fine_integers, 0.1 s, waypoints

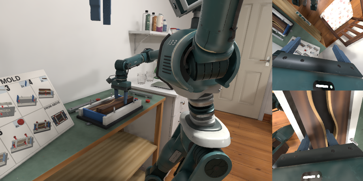R 341 -246 908, -1 1 -100, 87 -50 -1, 53. L 332 252 1308, 0 0 -100, 0 100 0, 110. Base. Camera 223 721 1262, 3 -96 -28, -100 -4 4
34073,-24563,90765,-27056,-15681,-33,5296,33182,25162,130847,-5,31416,-1,11000,0,0,0

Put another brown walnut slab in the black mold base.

34075,-24575,88639,-27095,-15714,-15,4298,33173,25172,130846,-5,31414,-2,11000,0,2,-4
